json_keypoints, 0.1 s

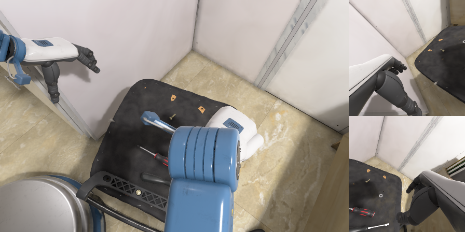R 640 -443 796, -1 0 -100, 100 -6 -1, 50, tips 22 15 177, 21 111 176, 9 62 105, -14 57 94, -31 55 85. L 569 36 743, 0 0 -100, -100 0 0, 136, tips 21 16 175, 30 -149 177, 6 -149 178, -18 -150 173, -40 -147 146. Camera 420 -472 1306, 39 28 -88, 61 -79 3
{"right": {"points": [641.0, -443.5, 915.7, 605.1, -441.0, 796.0, 674.7, -444.9, 795.3], "thumb": [21.6, 15.4, 176.8], "index": [21.4, 111.2, 176.1], "middle": [8.5, 61.7, 105.2], "ring": [-14.2, 56.7, 93.7], "little": [-30.6, 55.5, 84.9]}, "left": {"points": [569.3, 35.9, 862.8, 490.6, 36.4, 743.1, 646.9, 36.5, 742.5], "thumb": [21.5, 15.6, 175.3], "index": [29.9, -148.6, 176.9], "middle": [5.7, -149.1, 177.9], "ring": [-17.7, -149.8, 172.6], "little": [-39.8, -147.1, 145.8]}}

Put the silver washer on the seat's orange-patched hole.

{"right": {"points": [674.2, -409.0, 915.1, 645.3, -404.0, 795.2, 702.3, -414.8, 795.0], "thumb": [21.6, 24.4, 168.8], "index": [23.4, 102.2, 158.1], "middle": [8.6, 61.7, 105.1], "ring": [-14.3, 56.8, 94.4], "little": [-29.9, 55.4, 85.2]}, "left": {"points": [557.0, 30.7, 833.8, 478.7, 30.7, 713.9, 635.0, 30.7, 713.6]}}
